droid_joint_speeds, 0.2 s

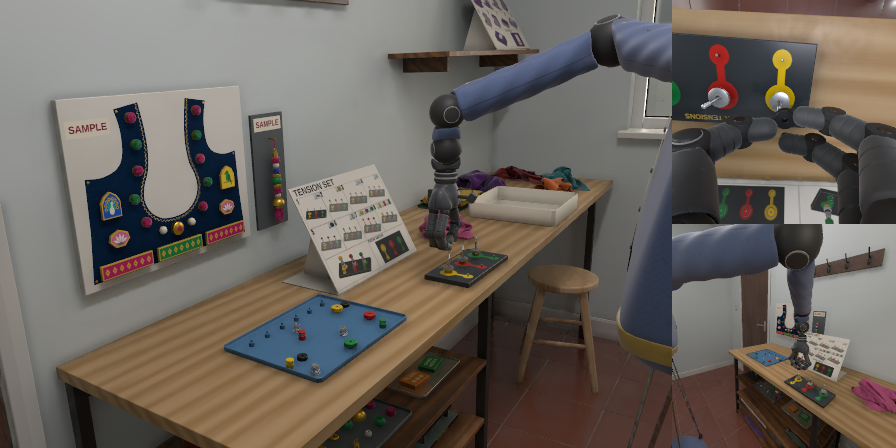R joints 107 56 -125 101 -68 5 42, 734 -455 90, -1 1 -100, -3 100 1, 7, tips 0 -18 159, 15 18 161, -15 5 159. Torso joints 726. Camera 4 915 581, 60 -75 -26, -78 -62 -4

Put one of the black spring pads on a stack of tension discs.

[-0.01, 0.03, 0.00, -0.03, 0.01, 0.00, -0.05, 1.00, 0.000, 0.000, 0.000, 0.000, 0.000, 0.000, 0.000, 0.000, 0.000, 0.000]
